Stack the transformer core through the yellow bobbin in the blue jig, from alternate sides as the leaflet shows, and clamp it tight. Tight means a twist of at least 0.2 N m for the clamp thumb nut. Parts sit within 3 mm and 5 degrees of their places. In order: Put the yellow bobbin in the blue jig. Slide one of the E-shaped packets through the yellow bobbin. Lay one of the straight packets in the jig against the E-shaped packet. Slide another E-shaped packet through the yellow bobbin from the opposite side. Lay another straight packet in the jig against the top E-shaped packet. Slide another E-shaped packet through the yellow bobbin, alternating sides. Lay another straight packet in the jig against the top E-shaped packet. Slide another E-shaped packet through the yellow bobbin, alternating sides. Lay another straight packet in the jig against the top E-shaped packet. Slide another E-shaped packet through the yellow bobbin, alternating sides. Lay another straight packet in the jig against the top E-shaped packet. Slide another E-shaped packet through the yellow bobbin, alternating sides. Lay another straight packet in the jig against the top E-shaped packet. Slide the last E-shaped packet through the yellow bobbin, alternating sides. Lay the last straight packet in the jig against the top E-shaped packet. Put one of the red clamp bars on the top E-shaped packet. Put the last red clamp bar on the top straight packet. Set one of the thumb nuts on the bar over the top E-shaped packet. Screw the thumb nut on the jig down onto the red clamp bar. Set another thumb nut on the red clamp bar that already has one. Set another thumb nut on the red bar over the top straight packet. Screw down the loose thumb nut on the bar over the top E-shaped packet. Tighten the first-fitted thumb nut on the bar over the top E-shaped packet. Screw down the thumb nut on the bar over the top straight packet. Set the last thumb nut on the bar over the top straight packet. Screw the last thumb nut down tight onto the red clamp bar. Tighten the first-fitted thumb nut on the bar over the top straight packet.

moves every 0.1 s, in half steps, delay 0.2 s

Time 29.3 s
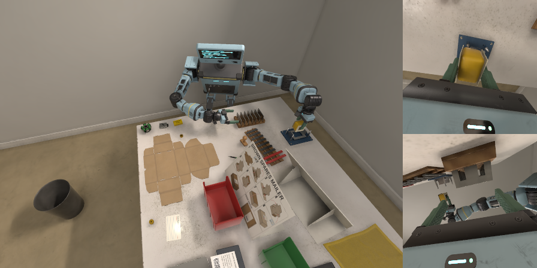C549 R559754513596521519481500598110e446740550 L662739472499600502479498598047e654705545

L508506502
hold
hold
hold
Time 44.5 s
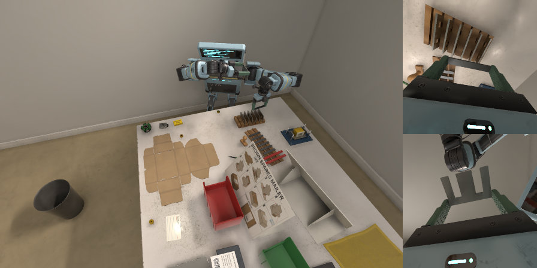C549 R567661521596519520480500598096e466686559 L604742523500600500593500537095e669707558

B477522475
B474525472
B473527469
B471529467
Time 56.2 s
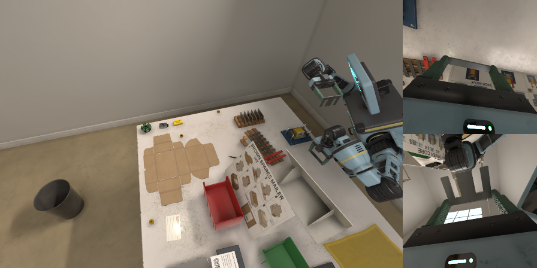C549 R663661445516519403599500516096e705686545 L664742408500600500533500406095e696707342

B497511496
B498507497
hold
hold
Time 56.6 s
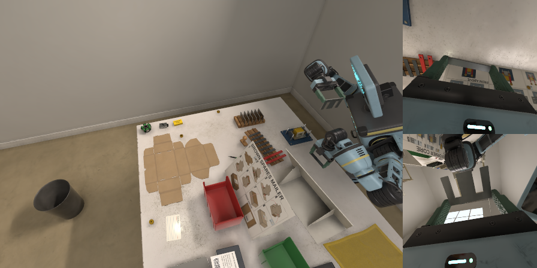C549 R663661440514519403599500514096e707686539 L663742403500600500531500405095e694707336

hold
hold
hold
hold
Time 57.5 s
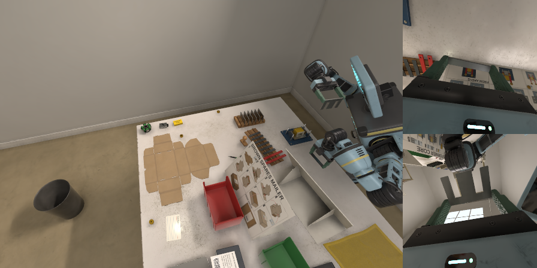C549 R663661440514519403599500514096e707686538 L663742403500600500531500405095e694707336

Re485532489
Re485530487
R500500502e485532485
Re485532481
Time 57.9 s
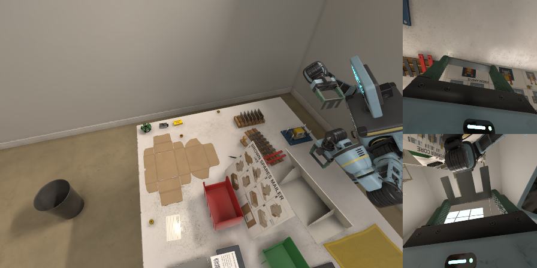C549 R663661440514519403599500514096e704692537 L663741403500600500531500405095e694708336

R500506502502500500500e489526485 L494498498
R504518500508500500500e494518494 L484494495
R508542502518498503500e498508502 L467488488
R510572507532498506500 L443482477502500500500
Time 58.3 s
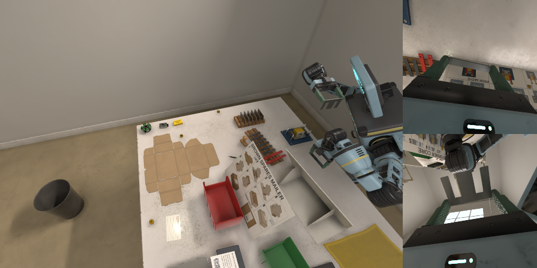C549 R663662441514521403599500514096e701699533 L662741403500600500531500405095e694707336

R513598511544498508500 L428472466
R517618513553496511500 L420460454502500502500
R517628517557496511500 L429450444
R519628519559496511500 L447446441
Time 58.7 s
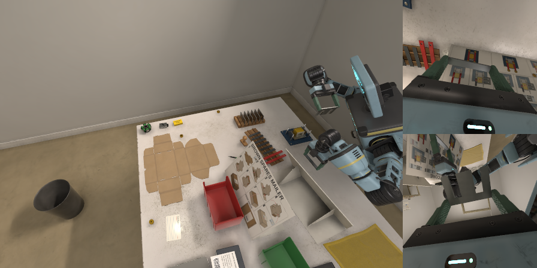C549 R665676442514542410599500515096e701700535 L651737398501600502531501405095e692707338

R519626521559496511500 L465452450498498502500
R517626523559498511500 L482466463496498502500
R517624523559498511500 L493480480494500500500
R519624521559496511500 L496492492
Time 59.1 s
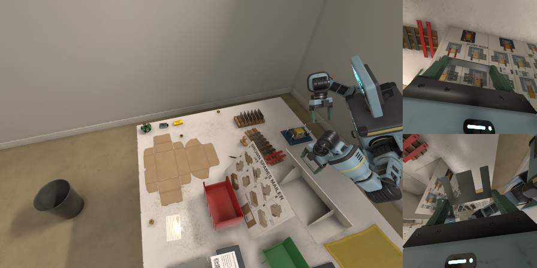C549 R670708447510581442598501519096e702698537 L639726386500600502532502405095e691704339

R517622521561496513500e498486460
R515620519561496513500e497486448 Le506494498
R513612517557496511500
R511604519550498511500 L502498500
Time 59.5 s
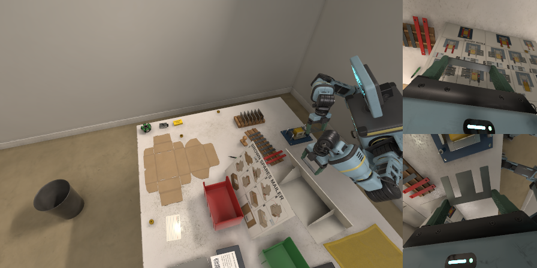C549 R673736452503599484598500521096e701696531 L638724384500600500532500405095e691704340

R505588518536498510500
R501566518520498505500
R499546516510500503500
R499528512
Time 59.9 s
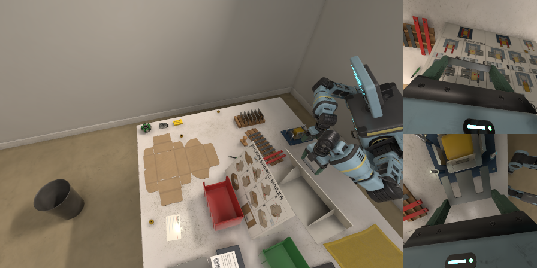C549 R675755455496599515597500523096e700698520 L638724384500600500532500405095e691703340

R500512506
R500504502
hold
R500498500502500500500
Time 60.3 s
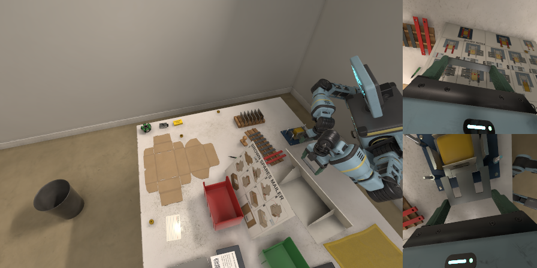C549 R675763458495598520597500523096e699700521 L638724384500600500532500405095e691703340

R500498500
hold
hold
hold
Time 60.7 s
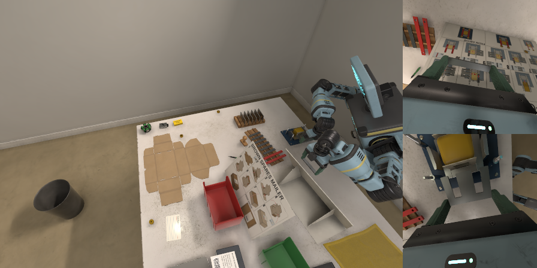C549 R675763458495598520597500523096e699700520 L638724384500600500532500405095e691703340

hold
hold
L498500500
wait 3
R500504500
R500510502498500500500
R498520504
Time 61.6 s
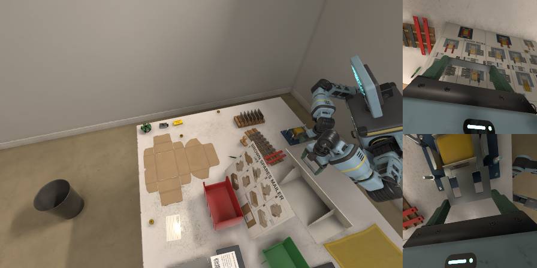C549 R675763458495598520597500523096e699700520 L638724384500600500532500405095e691703340

R496528506498500498500
R496528508498500498500
R495522510498500498500
R497512512
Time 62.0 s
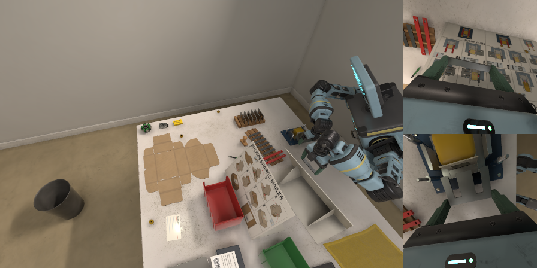C549 R675767459496598519597500524096e699703521 L638724384500600500532500405095e691703340

R497506510
R497502510
R498498508
R498498506
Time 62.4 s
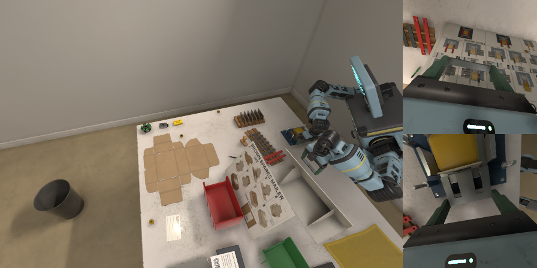C549 R674771461497598518597499524096e698705524 L638724384500600500532500405095e691703340

R500498504
hold
hold
hold
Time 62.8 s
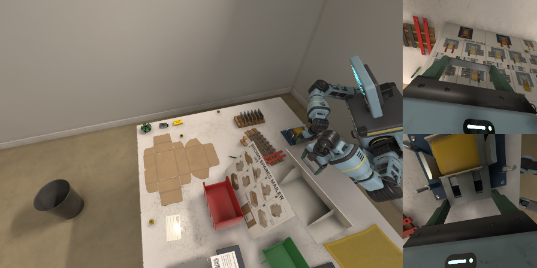C549 R674771463497598518597499524096e698705525 L638724384500600500532500405095e691703340

R498500504
R498500508
R497500516498500500500
R495498524
R492498530498500500500
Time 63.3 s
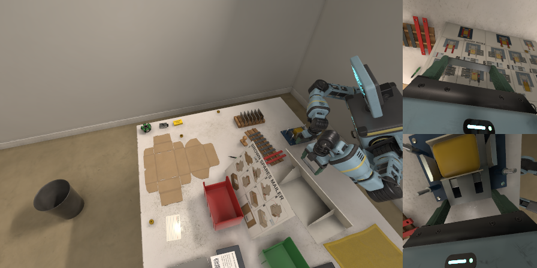C549 R673771463497598518597499524096e698705526 L638724384500600500532500405095e691703340

R492498532
R492500530
R495500524e505494520
R495498516e503492510
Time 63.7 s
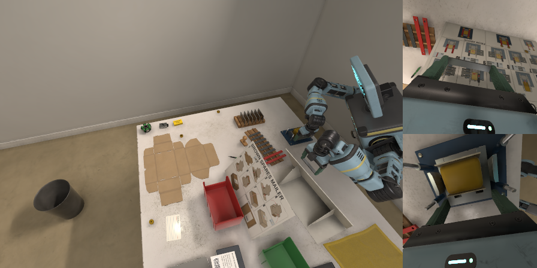C549 R672771469497599516597499524096e699705532 L638724384500600500532500405095e691703340

R497498510500500500510
R498500504500500500505
hold
hold
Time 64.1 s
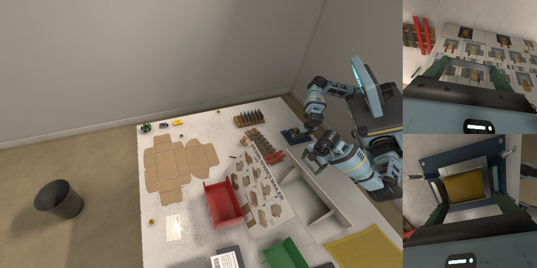C549 R671770473497599516597499524100e700704535 L638724384500600500532500405095e691702340

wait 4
R498500500
R498496498
R500486496 L500500502500502500500
R500468492 L501502512502506500500
R501448490 L504506530504512502500
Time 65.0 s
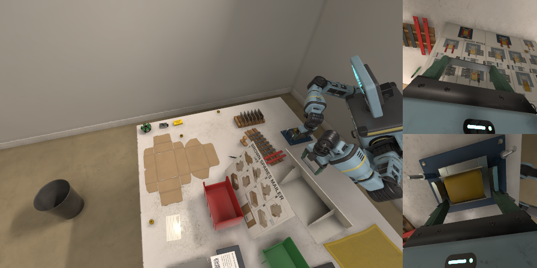C549 R671770473497599516597499524100e700704535 L638724384500600500532500405095e691702340

R501428488 L509512557504524502500
R503416490498500500500 L514518583506536502500
R498420496492502500500 L518522605508546502500
R490430503486506499500 L522522617506552502500e466492544
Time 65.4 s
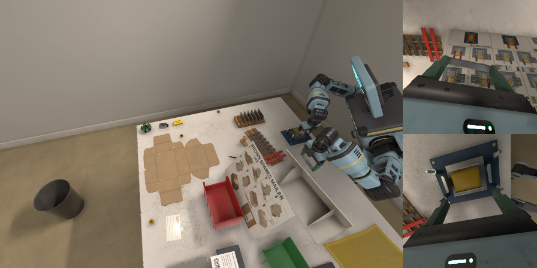C549 R671757471497599516597499524101e701699534 L639726393499600502518502402095e690703341

R477452515472510501500 L526524620504554500500
R464474528456514502509e517518585 L530524620502556500500
R454494542444520505500 L532524620500556498500
R449504549436524507500 L534524620498554498500e458496580
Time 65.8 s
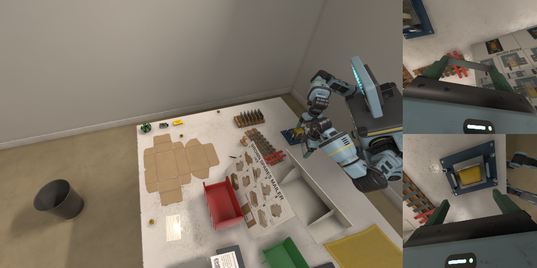C549 R669745472497600504598502519101e703695539 L644731415499600506484505401095e682702351

R447508553433526508500 L536524618498554500500e461494588
R447508555433526510500 L538526614498554502500e465498594
R447510555435530513500 L540526612498552502500e471500597
R445510559439534513500 L540524612498550502500e477502601
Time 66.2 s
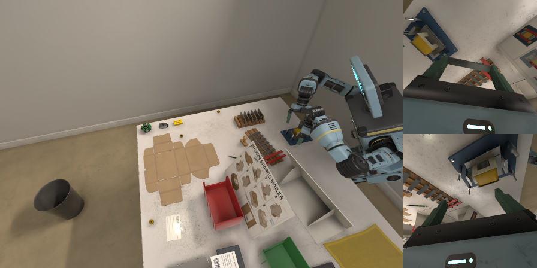C549 R658745482489591460599512499109e710708564 L651736441502600503444504417095e673701369

R444510565441538515500 L540528612500550502500e483506601
R446512569445542519500 L540532608500548504500e491506598
R448514573451548521500 L539538600500546504500e495514594
R452516574459550520500 L533540590502540502500e500516582
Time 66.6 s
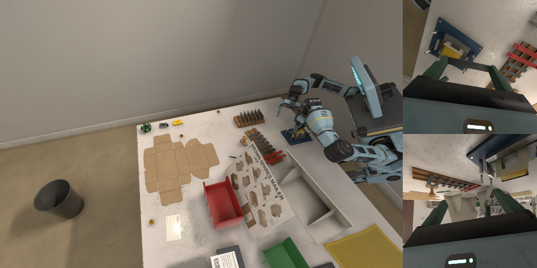C549 R645747497462558427592514463110e724727582 L660743469502600501414502449095e667702391

R461514560471544514500 L523530559502526500500e501516552
R470514544481534509500e517502511 L510522529500514500500e501512528
R472510537486528507500e514510509 L505514514500508500500
R474514537488528507500e512536501 L505514514500506500500
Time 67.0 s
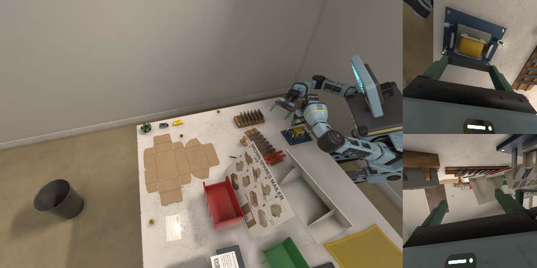C549 R636751510434533432574511434110e736736590 L666750485500600500404500471095e667705409

R470512538488530505500e511566489 L505510512
R462518544488536503500e507590474 L502510506500502502500
R455522550490542501500e502594462 L500506500
R453522550492542500500e494586456 L500502500
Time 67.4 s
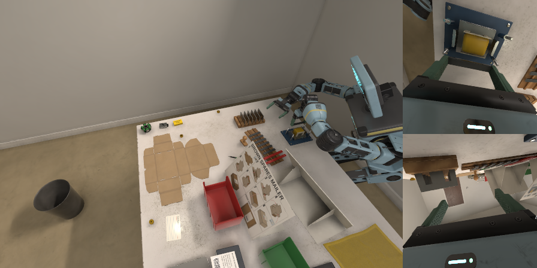C549 R629754519418523448555506417110e739744590 L668753488500600500403500476095e667706412

R454522546492538498500e487572451 L500502500
R458522536494530498500e482552455
R473512519496518498500e486526471
R488506505e491510485
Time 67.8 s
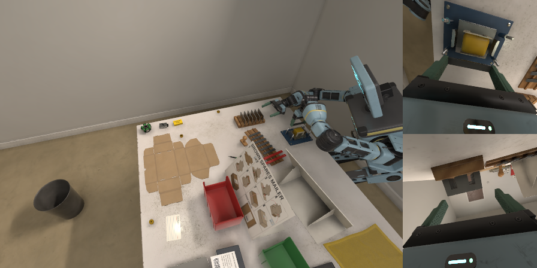C549 R619758529406520472529501404110e738761581 L668754488500600500403500477095e667707412

R494502502500504500500e496504494
hold
R500500498
hold
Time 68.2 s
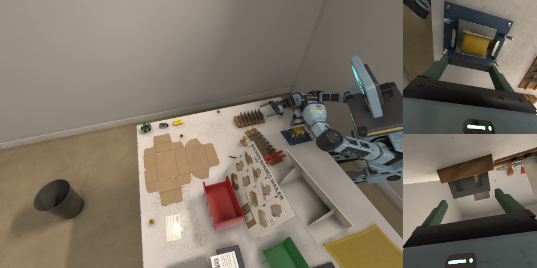C549 R616760531405521477523499403110e736765577 L668754488500600500403500477095e667707412

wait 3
L498506498
L498516498
L498532496
L496546496
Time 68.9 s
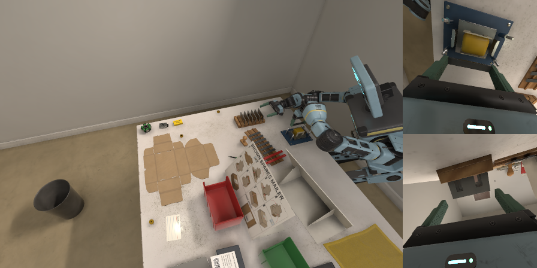C549 R617760531405521477523500403110e736765577 L667754488500600500403500476095e667707412

R496502498 L498554494
R492504496500498502500 L500550496
R486506493502498504500 L500538496
R482508493502498504494 L500524496
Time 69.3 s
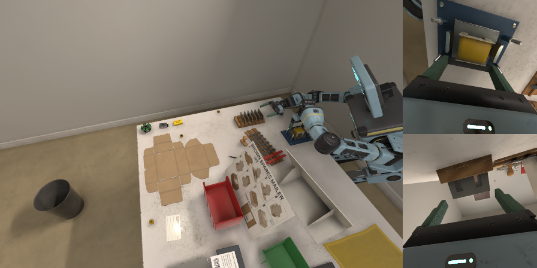C549 R616760531405521477523500403110e736765577 L667762488500600500403500476095e666712411

R482508493 L500514498
R484506495 L500508498498500498510
R488504497 L500510498498500498505
R492502500500500500478
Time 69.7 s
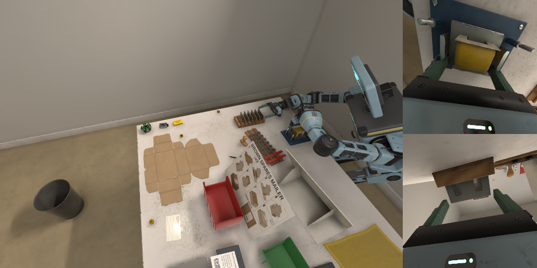C549 R613761529405519476525501403104e734766574 L667769487499600500403499477095e665715410

L500508498
hold
hold
hold
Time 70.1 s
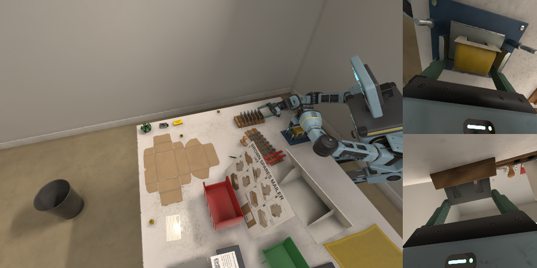C549 R611762529405519476525501403096e732766573 L667770487500600499403500477099e665716410

hold
L500498500
L500494500
L500484502e502484502
R500498498 L498464502
R500492498 L498446504
R500480500 L498426504
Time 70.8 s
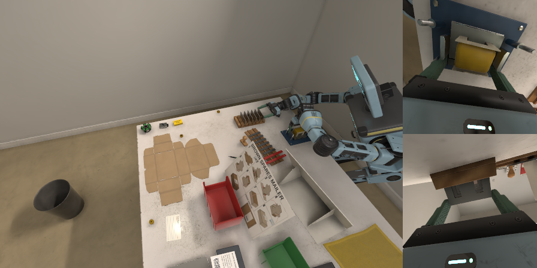C549 R611762529405519476525501403095e732765573 L667769487500600499403500476100e666715410

R500466500 L498412502500496500500
R502454500 L490420497500484500500e510454503
R506446500498502498500 L478438493500470500510e508460494
R514446499490506491500 L461466484498446500500e505476488
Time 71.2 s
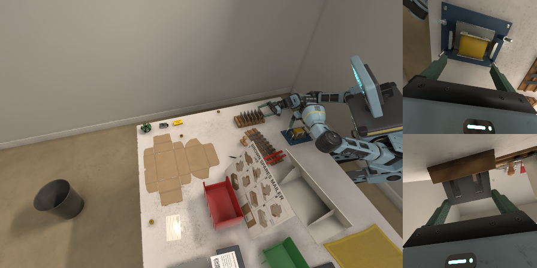C549 R611759529405519476525501403095e732764574 L667756487500600499403500476100e667707411

R522454495485512483500 L449492475498426498500e499494484
R531474488476520469500 L440510469498412498500e497500474
R539490482466528456500e471484482 L436518467500404500500e495504474
R547506478463534448500e465482476 L436522463498402500500e495506474
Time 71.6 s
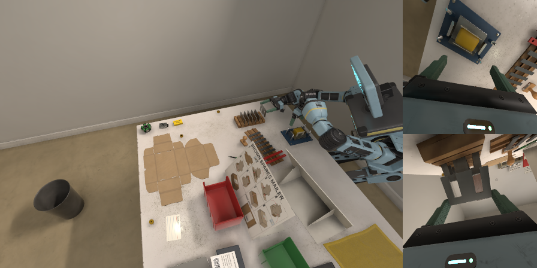C549 R614747528405524479520493402095e729760575 L659745484501600499420500441100e668702409

R553516477461536442500 L436522461498400500500e497504474
R558522473461538440500 L436522459498400500500e497508474
R562524471463540440500 L438522457498400500500e497508476
R564524471467540440500e462478464 L440522455498402500500e497508474
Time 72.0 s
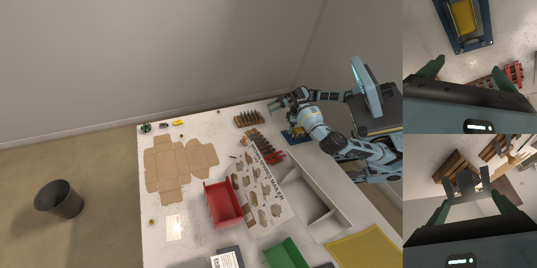C549 R624747524416554491488465407095e723757570 L645749476502600500481500402110e667703404

R568522470467540440500e467458482 L441522451498402502500e497506474
R572520468469542438500e474440501 L443524447498402500500e497508474
R574516468471542438500e480432507 L443520445500400500500e499506474
R574514466473542438500e486436507 L445522443498400502500e499508476
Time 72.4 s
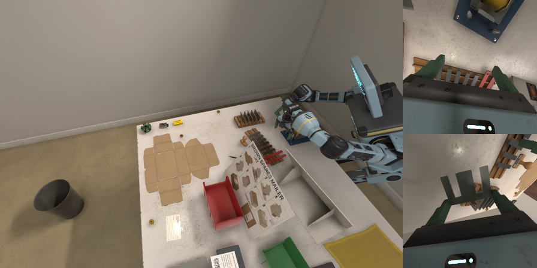C549 R638753518445583494444458428095e715751564 L632754466502600500554499416110e666704398

R572512468475542439500e492444508 L449522443498402502500e499510478
R564516467479538445500e496456508 L451524443498404502500e499510478
R552522469484530457500e498478504 L455524444498410502500e499510480
R536528472490520471500e500492502 L464522454500426500500e499510484
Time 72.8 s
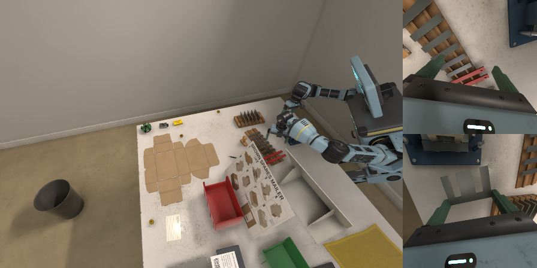C549 R652755512479597489414476455095e711738565 L621758455501600500595499467110e666706393

R521530475493510484500e504494506 L474520467500446500500e501508488
R511524483496504492500e502488506 L485516481500470502500
R505516490e502492504 L494510492500488502500
Re502498502 L500504498500496500500
